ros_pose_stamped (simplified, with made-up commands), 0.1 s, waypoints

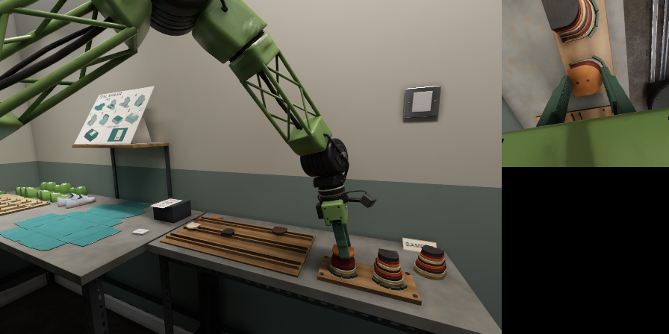R 935 -273 62, 10 -22 -97, -91 -41 0, 51. Base. Camera 408 -524 357, 65 75 -14, 76 -65 -2
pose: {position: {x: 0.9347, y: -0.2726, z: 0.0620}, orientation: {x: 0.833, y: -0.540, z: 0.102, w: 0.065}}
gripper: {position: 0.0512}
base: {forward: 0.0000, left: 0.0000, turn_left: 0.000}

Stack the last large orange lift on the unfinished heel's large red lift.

pose: {position: {x: 0.9344, y: -0.2726, z: 0.0447}, orientation: {x: 0.831, y: -0.543, z: 0.099, w: 0.068}}
gripper: {position: 0.0413}
base: {forward: 0.0000, left: -0.0001, turn_left: 0.000}
